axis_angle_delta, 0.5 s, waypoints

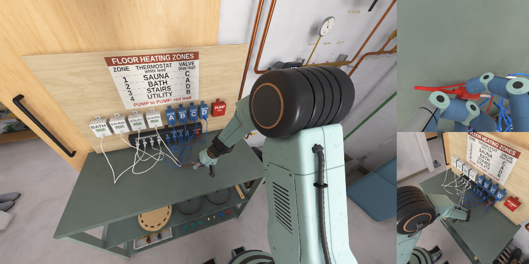R 451 58 65, 25 32 -91, 58 71 41, 21, tips 0 27 100, 13 5 134, -13 4 134. Base. Camera 53 186 685, 72 -21 -66, -28 -96 0

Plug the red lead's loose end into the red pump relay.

position: 7.9 -14.4 5.9; rotation: -0.02 0.04 -1.00 26.8; gripper: 0.6; thumb: 0.0 0.0 0.0; index: -0.9 -0.1 -0.4; middle: 0.8 -0.2 -0.4
